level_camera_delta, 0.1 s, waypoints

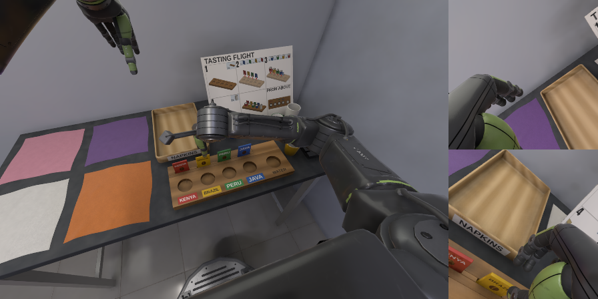R -72 441 370, 0 100 0, -32 0 95, 26, tips 15 27 125, 24 67 125, 6 68 125, -10 40 66, -21 39 59. L -224 180 443, 0 100 0, 31 0 -95, 96, tips 15 12 123, 21 -106 124, 4 -106 125, -13 -107 122, -28 -104 102. Base. Head -18 50. Camera 552, 0 77 64, 100 0 0

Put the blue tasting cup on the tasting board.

R508490516500490500548t500475500i500525500m500524500r500500500l499500500 L501500500500500500500 B500500500 E499500
